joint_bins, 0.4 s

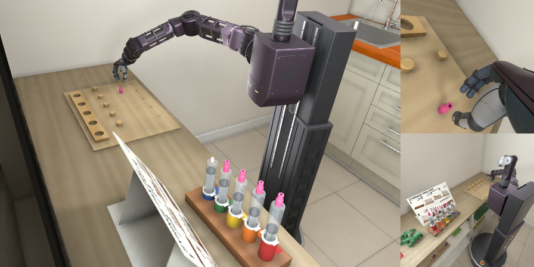R joints 99 60 -123 71 63 -56 83, 558 -487 82, 0 0 -100, 57 -82 0, 29, tips 12 18 104, 20 60 105, 6 60 105, -8 34 56, -18 33 50. Torso joints 633. Base. Camera 641 974 765, -26 -78 -56, -96 28 6

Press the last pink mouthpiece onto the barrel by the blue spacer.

119 124 129 121 127 135 130 77 129 132 128 127 126 128 127 126 127 128 128 127 128 128 127 128 128 128 128
